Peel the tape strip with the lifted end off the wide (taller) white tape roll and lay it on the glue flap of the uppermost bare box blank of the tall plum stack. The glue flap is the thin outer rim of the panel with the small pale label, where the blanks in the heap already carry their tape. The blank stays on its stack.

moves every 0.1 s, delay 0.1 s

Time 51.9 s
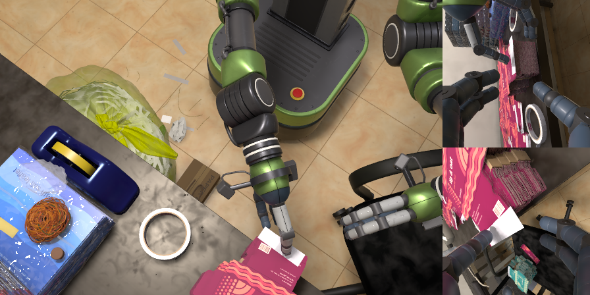C570 R526695275520575436478567571055t500463646i512535646m488536646e507668410 L556686276409531471529595510039t500529645i512473646m488473647e596688369

R500507501
hold
R500501502
R500495502
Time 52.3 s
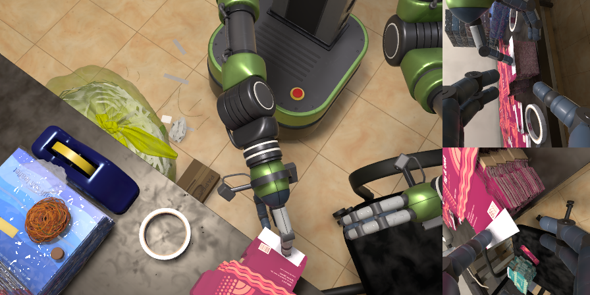C570 R526697275520574436478567571056t500463645i512535646m488536646e507668410 L556686276409531471529595510039t500529645i512473646m488473647e596688369

R501490501
R505490498
R509493496
R509499496
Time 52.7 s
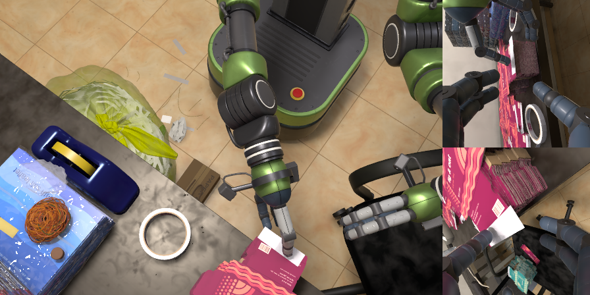C570 R527695274520575436478567571055t500463646i512535646m488536646e508667409 L556686276409531471529595510039t500529645i512473646m488473647e596688369

R506503498
R502506500
R500507501
hold
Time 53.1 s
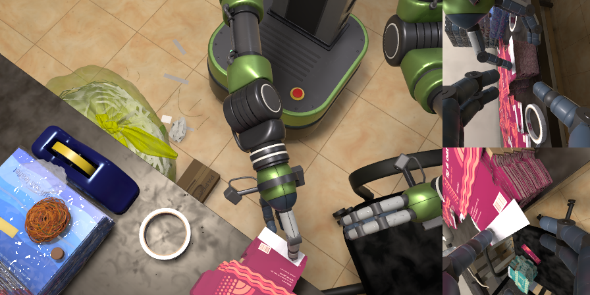C570 R529697273520574436478567571055t500463646i512535646m488536646e508666408 L556686276409531471529595510039t500529645i512473646m488473647e596688369

R500501502
R500495502
R501490501
R505490498
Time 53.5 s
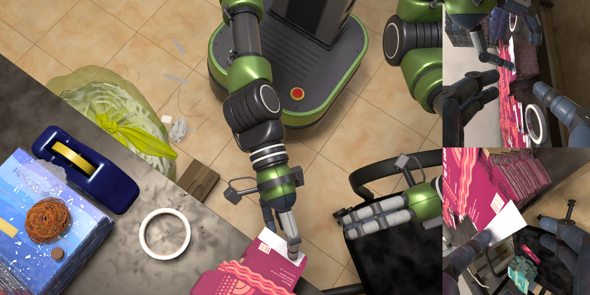C570 R529696273520575436478567571055t500463646i512535646m488536646e508666408 L556686276409531471529595510039t500529645i512473646m488473647e596688369

R509493496
R508499497
R505503498
R502505500
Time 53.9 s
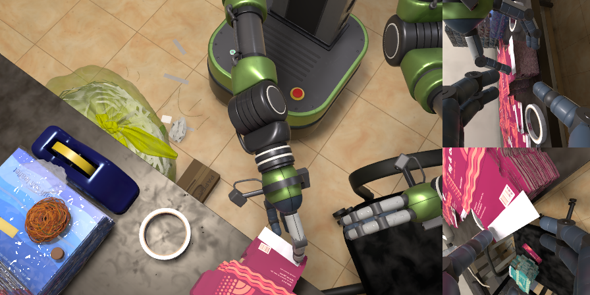C570 R531695272520575436478567571055t500463646i512535646m488536646e509665407 L556686276409531471529595510039t500529645i512473646m488473647e596688369

R501507501
hold
R500501502
R500495502
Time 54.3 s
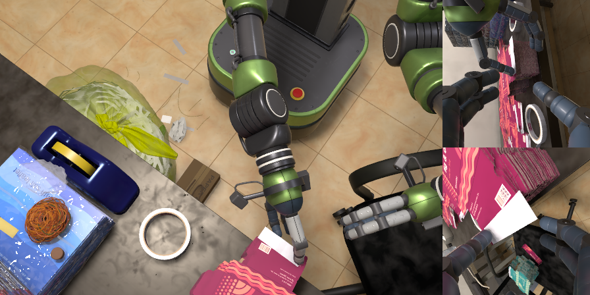C570 R531697272520574436478567571056t500463645i512535646m488536646e510664406 L556686276409531471529595510039t500529645i512473646m488473647e596688369

R500489502
R500482501
R500478501
R500482502
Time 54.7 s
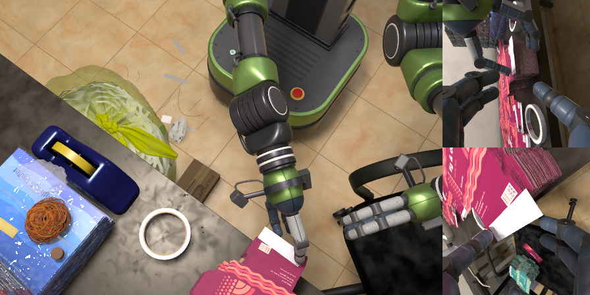C570 R531693272520575436478567571055t500463646i512535646m488536646e510664406 L556686276409531471529595510039t500529645i512473646m488473647e596688369

hold
hold
hold
hold
R496486514t500496500i500504500m500504500
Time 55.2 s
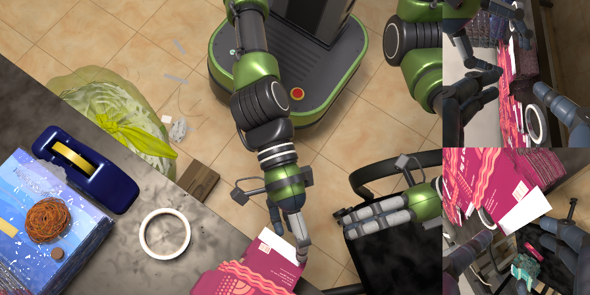C570 R531691272520575436478567571055t500463646i512535646m488536646e510664406 L556686276409531471529595510039t500529645i512473646m488473647e596688369

R492474527t500491500i500509500m500509500
R487467540m500508500
R485466548
R483469551t500498500
